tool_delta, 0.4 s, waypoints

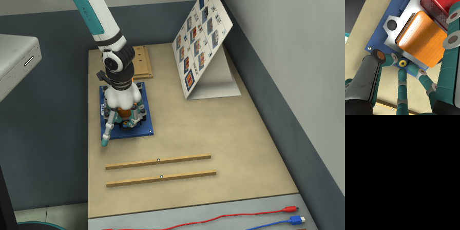R -167 849 1218, -2 98 21, 98 6 -17, 21, tips 0 -19 146, 104 -34 136, 11 16 146, -11 14 146, -108 -36 133. Base. Camera 901, -2 57 82, 100 3 0

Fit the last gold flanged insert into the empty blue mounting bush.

R500499497500498500504t500498500i508497494m501501500r499501500l496499496 B500500500
